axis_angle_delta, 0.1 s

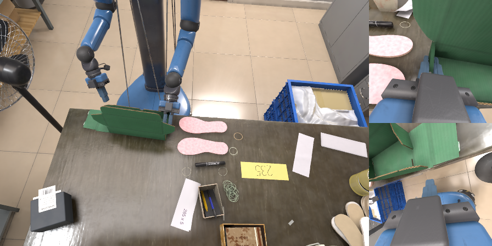R 370 -161 28, 52 32 -80, -4 -92 -39, 0. L 511 158 40, 88 -6 -48, -7 -100 0, 12. Base. Camera 980 226 973, -47 1 -88, -6 100 5

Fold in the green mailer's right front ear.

right position: 0.7 0.7 -0.1; rotation: 0.80 0.51 0.33 11.7
left position: 0.0 -0.1 -0.2; rotation: 0.87 -0.48 -0.09 0.9; gripper: 0.7
